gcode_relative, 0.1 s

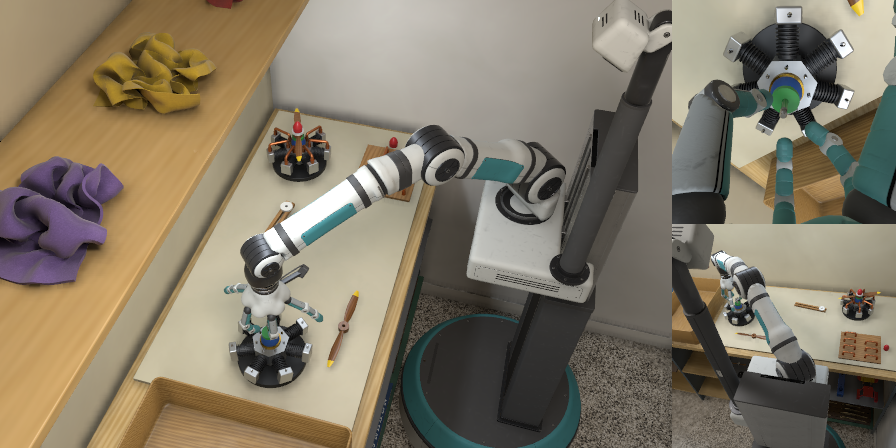R 578 470 174, 5 -6 -100, 3 100 -6, 45, tips 0 -31 147, 110 -36 130, 18 25 147, -17 25 147, -113 -37 128. Base. Camera 178 1287 1487, 19 -65 -74, -96 -28 0

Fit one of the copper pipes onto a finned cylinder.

G91 G1 X0.0 Y-0.3 Z3.4 A0.0 B0.0 C0.0 S45.3
